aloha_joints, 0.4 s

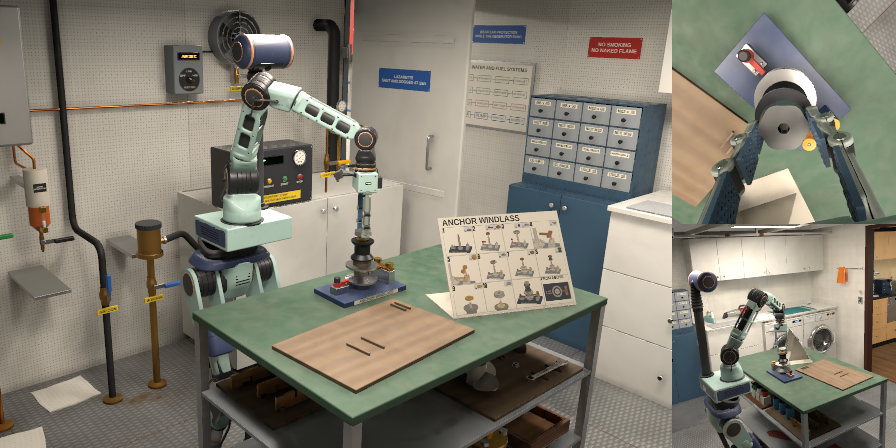R joints 23 28 55 101 154 -64 162, 478 150 1072, 1 -1 -100, -85 52 -1, 51. Torso joints 393. Base. Camera 1873 -1194 1640, -72 64 -28, 66 75 3
[0.409, 0.494, 0.968, 1.761, 2.680, -1.121, 2.826, 0.37, 0.393, 0.000, 0.000, 0.000]

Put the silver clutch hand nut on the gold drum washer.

[0.407, 0.493, 0.967, 1.770, 2.681, -1.114, 2.833, 0.47, 0.393, 0.000, 0.000, 0.000]
